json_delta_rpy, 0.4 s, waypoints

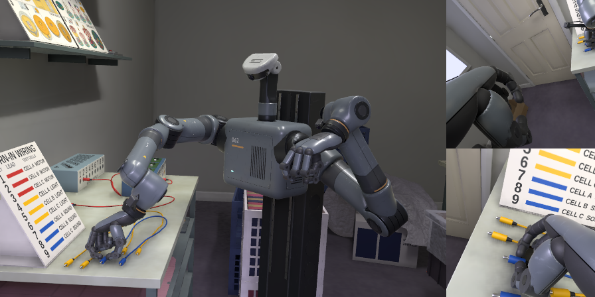R 697 66 823, 25 22 -94, 52 -85 -6, 0, tips 18 32 108, 25 54 110, 6 44 65, -13 41 58. L 393 440 1062, 20 -2 -98, -97 11 -20, 10, tips 18 -28 107, 26 -65 109, 6 -44 75, -13 -40 67. Base. Camera 1229 1117 1307, -65 -74 -16, -75 66 4

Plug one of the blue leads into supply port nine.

{"right": {"position": {"x": 0.1, "y": -0.4, "z": 0.7}, "rotation": {"roll": -0.3, "pitch": 0.1, "yaw": -0.5}, "grip": 0.04, "thumb": {"thumb_x": 0.4, "thumb_y": -3.3, "thumb_z": 0.1}, "index": {"index_x": 0.0, "index_y": 3.0, "index_z": 0.3}, "middle": {"middle_x": 0.0, "middle_y": 0.0, "middle_z": 2.3}, "ring": {"ring_x": 0.1, "ring_y": -0.9, "ring_z": 0.3}}, "left": {"position": {"x": -0.3, "y": -0.5, "z": -0.2}, "thumb": {"thumb_x": -0.3, "thumb_y": -0.4, "thumb_z": -0.6}, "index": {"index_x": -0.1, "index_y": -0.6, "index_z": -0.5}, "middle": {"middle_x": 0.0, "middle_y": 0.0, "middle_z": -0.1}, "ring": {"ring_x": -0.4, "ring_y": -0.7, "ring_z": -0.5}}, "base": {"forward": 0.0, "left": 0.0, "turn_left": 0.1}}
